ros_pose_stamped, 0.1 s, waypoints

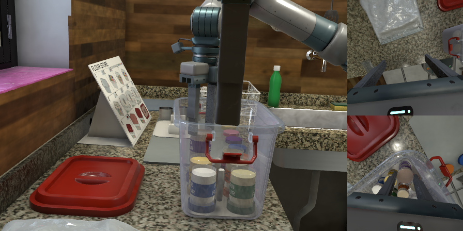R 538 89 149, 0 0 -100, -60 -80 0, 53. L 481 556 309, 0 0 -100, 0 -100 0, 128. Base. Camera 485 1005 392, 13 -96 -23, -99 -14 4
right_pose: {position: {x: 0.5380, y: 0.0886, z: 0.1490}, orientation: {x: 0.950, y: -0.314, z: 0.001, w: 0.002}}
right_gripper: {position: 0.0528}
left_pose: {position: {x: 0.4808, y: 0.5558, z: 0.3095}, orientation: {x: 1.000, y: 0.000, z: -0.001, w: 0.001}}
left_gripper: {position: 0.1280}
base: {forward: 0.0000, left: 0.0000, turn_left: 0.000}

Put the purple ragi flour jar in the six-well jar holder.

right_pose: {position: {x: 0.5378, y: 0.0893, z: 0.1288}, orientation: {x: 0.949, y: -0.315, z: 0.001, w: 0.000}}
right_gripper: {position: 0.0469}
left_pose: {position: {x: 0.4806, y: 0.5559, z: 0.3096}, orientation: {x: 1.000, y: 0.001, z: 0.000, w: 0.001}}
base: {forward: 0.0000, left: -0.0006, turn_left: 0.000}
